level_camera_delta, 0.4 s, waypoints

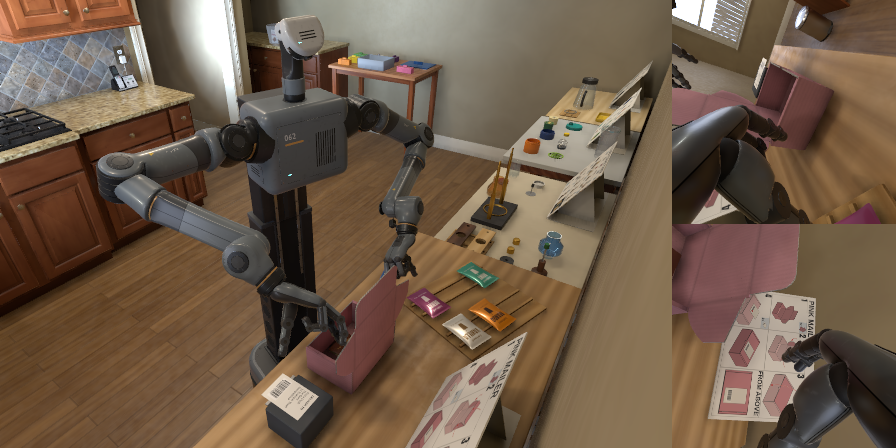R -59 671 601, 16 77 -62, 97 0 26, 96, tips 17 -13 122, 29 106 123, 6 107 125, -13 40 67. L 188 851 1009, 29 88 -38, 72 6 70, 65, tips 17 9 123, 29 -102 125, 6 -44 75, -13 -40 66. Base. Camera 971, -1 54 84, 100 2 0

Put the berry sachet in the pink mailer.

R500501499500500500500t500500500i500500500m500500500r500500500 L584527514501506500499t500499500i500501500m500500500r500500500 B500500500
